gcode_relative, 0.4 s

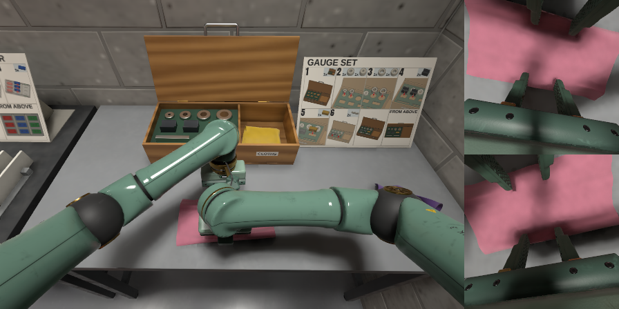R 343 15 41, 20 0 -98, 4 -100 0, 44. L 436 21 41, -20 -1 -98, -6 100 1, 44. Base. Head 0 50. Camera 126 0 603, 64 0 -77, 0 -100 0

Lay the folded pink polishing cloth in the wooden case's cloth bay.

T1 G91 G1 X0.5 Y0.0 Z-9.4
T2 G91 G1 X-0.7 Y-0.1 Z-8.6
